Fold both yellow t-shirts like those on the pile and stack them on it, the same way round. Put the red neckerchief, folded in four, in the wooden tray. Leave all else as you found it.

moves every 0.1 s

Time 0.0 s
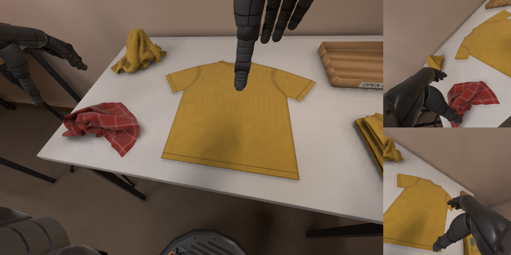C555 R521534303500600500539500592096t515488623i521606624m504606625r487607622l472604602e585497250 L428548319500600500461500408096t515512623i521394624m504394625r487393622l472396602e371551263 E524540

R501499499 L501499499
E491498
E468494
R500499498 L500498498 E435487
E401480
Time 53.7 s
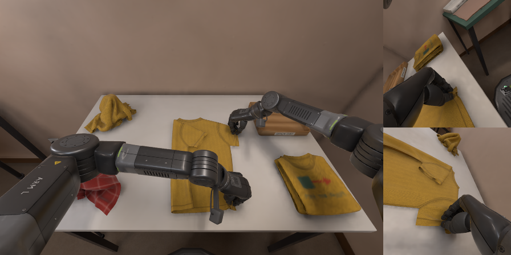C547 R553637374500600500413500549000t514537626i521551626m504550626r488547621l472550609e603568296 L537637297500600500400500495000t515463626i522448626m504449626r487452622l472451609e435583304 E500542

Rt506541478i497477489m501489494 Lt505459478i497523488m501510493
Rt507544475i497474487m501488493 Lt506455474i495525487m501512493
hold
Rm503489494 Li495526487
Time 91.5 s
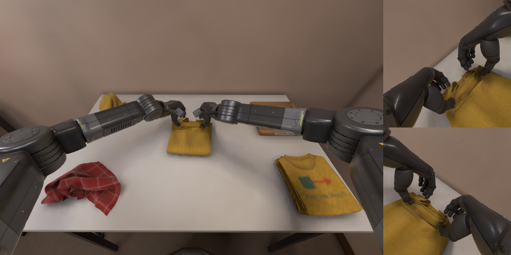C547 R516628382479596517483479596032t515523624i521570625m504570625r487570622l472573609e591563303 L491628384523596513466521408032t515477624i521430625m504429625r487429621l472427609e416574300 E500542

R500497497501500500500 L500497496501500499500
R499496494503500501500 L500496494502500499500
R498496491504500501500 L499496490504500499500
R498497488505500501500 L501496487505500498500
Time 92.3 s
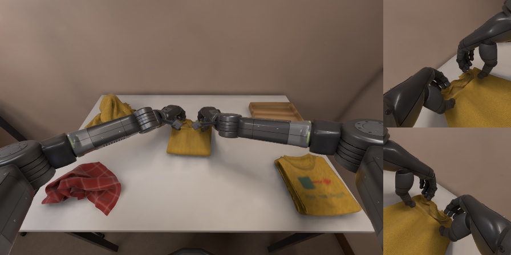C547 R514627375477593529484467593032t515523624i521570625m504570625r487570622l472573609e596568300 L492627376527593525468533411032t515477624i521430625m504429625r487429621l472427609e409580295 E500542

R497506487 L501506486
R498508489501500500500 L501509489
R498508495 L502508495
R500505503 L502505503
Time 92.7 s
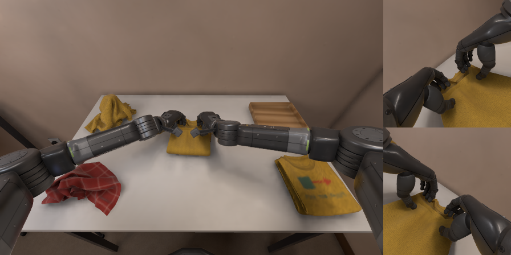C547 R514630372477592530484466592032t515523624i521570625m504570625r487570622l472573609e597572299 L492630374528593526468534412032t515477624i521430625m504429625r487429621l472427609e408584292 E500542

R500502511 L502502511e507496507
R501501515 L501501515e509494509
R501501517 L501500517e510494509
R502500516 L500500516e511495508
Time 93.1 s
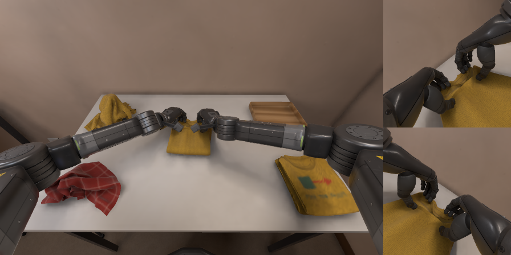C547 R514631377477593530484466593032t515523624i521570625m504570625r487570622l472573609e594572300 L492631379528593525468534412032t515477624i521430625m504429625r487429621l472427609e411582295 E500542

R502500515 L501500515e511495507
R502499515 L501499514
R501499514 L501499514
R501499514 L500499514
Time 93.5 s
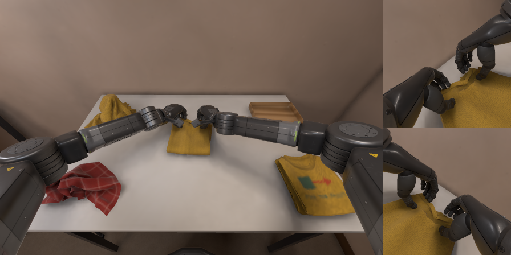C547 R514631384477593530484466593032t515523624i521570625m504570625r487570622l472573609e591571302 L493631385528593525468534412032t515477624i521430625m504429625r487429621l472427609e415580298 E500542

R502500514 L500500514
R501500514e489497505 L501500514
R501499514e489496505 L501499514
R502499514e489496505 L501498515
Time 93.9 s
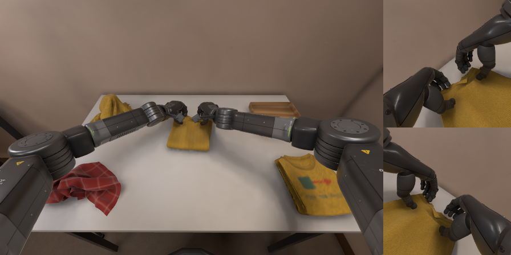C547 R515632390477593530484466593033t515523624i521570625m504570625r487570622l472573609e587570303 L493632391528593526468534412032t515477624i521430625m504429625r487429621l472427609e420578301 E500542

R502499514 L500499515
R502499516 L501499516
R502499516 L501500516
R502499514 L501499516
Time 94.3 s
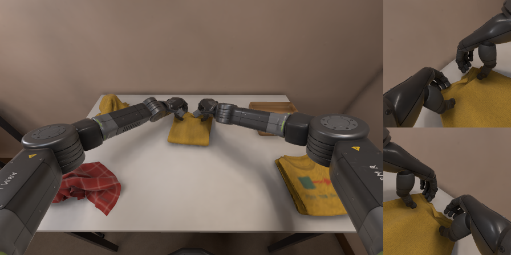C547 R516632396477593530484466593032t515523624i521570625m504570625r487570622l472573609e582569305 L493632398528593525468534412032t515477624i521430625m504429625r487429621l472427609e426575304 E500542

R501498511 L501498513
R501498509 L501498510
R501495506 L500494506e510494504
R500491504 L500490503
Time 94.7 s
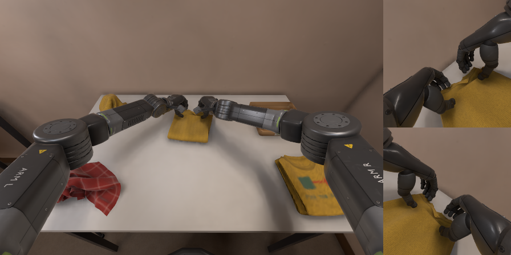C547 R516631401477593530484466593032t515523624i521570625m504570625r487570622l472573609e579568306 L493631403528593526468534412032t515477624i521430625m504429625r487429621l472427609e432573305 E500542

R500486502 L500486501
R500485500 L500486500
R501487499 L500487499
R500491499 L500490498
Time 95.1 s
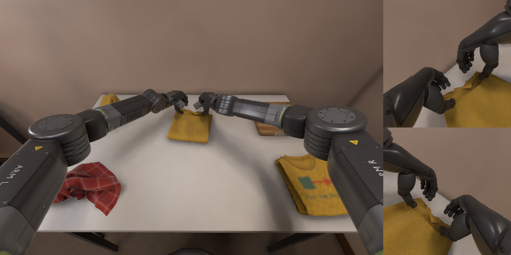C547 R516626401477593530484466593032t515523624i521570625m504570625r487570622l472573609e579565306 L494627404528593526468534412032t515477624i521430625m504429625r487429621l472427609e431570306 E500542

R500495499
R500497499
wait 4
L500498498
hold
hold
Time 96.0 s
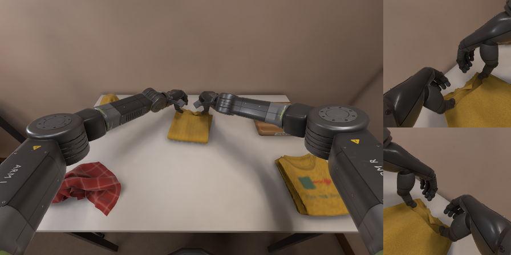C547 R516625401477593530484466593032t515523624i521570625m504570625r487570622l472573609e579564306 L493625404528593526468534412032t515477624i521430625m504429625r487429621l472427609e431570306 E500542

R501496496499499500500 L498495495499500501500
R503493492498498499500 L496491491498501501500
R506487488496496499500e508477500 L493487487496502502500
R508484484494494498500 L491485483495502502500
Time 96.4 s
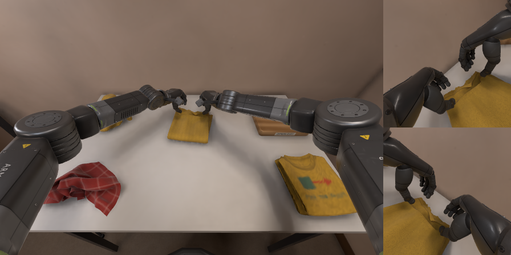C547 R518622398477594526480470593032t515523624i521570625m504570625r487570622l472573609e582560306 L491622400526594522466530411032t515477624i521430625m504429625r487429621l472427609e427567306 E500542

R511480482493493498500 L488481481493502503500
R511480479492492498500 L486480479492503503500
R512478478491491497500 L486478478492503503500
R512479478491491497500 L486479478492503503500
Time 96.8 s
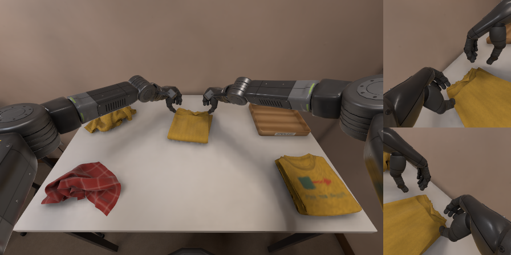C547 R523615390479597512468481593032t515523624i521570625m504570625r487571622l472573609e587547305 L486615392523597511462519410032t515477624i521430625m504429625r487429621l472427609e419561304 E500542

R511480479492492497500 L488479480492503503500e486483495
R508483481493493498500 L490483482493503503500e490485497
R506486486495494499500 L492487486495502502500
R505491490496496499500 L494491490496501501500
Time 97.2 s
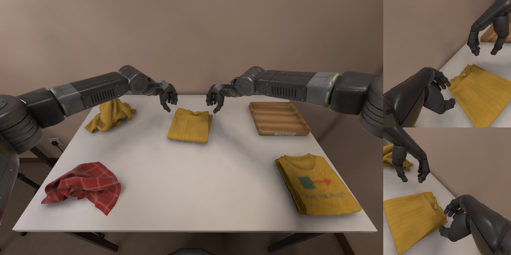C547 R526608383480598503459489591032t515523624i521570625m504570625r487571622l472573609e593543302 L481609386520598502458510410032t515477624i521430625m504429625r487429621l472427609e413555302 E500542

R503494494 L497494495
R501497497499499500500
hold
hold
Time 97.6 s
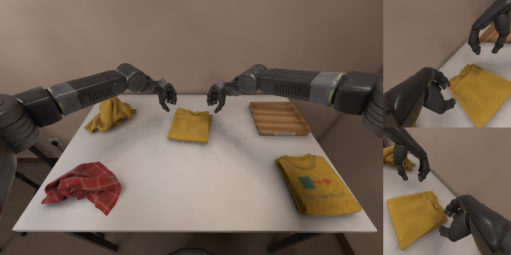C547 R526608383480598501458491590032t515523624i521570625m504570625r487571622l472573609e595543301 L481608385520598501458509410032t515477624i521430625m504429625r487429621l472427609e412554302 E500542

hold
hold
hold
L500499500
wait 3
L500499499500500501500 B504500500
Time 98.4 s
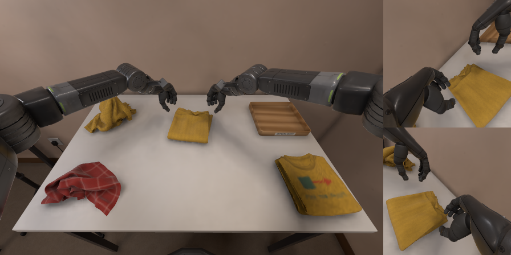C547 R526608383480598501458491590032t515523624i521570625m504570625r487571622l472573609e595543301 L481608385520598501458509410032t515477624i521430625m504429625r487429621l472427609e412554302 E500542

B513500500
L500499500 B524500500
B527500500
B521500500
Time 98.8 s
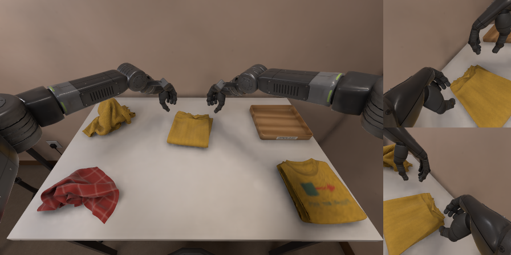C547 R526608383480598501458491590032t515523624i521570625m504570625r487571622l472573609e594543302 L481608386519598501458509410032t515477624i521430625m504429625r487429621l472427609e413554302 E500542

hold
hold
hold
hold
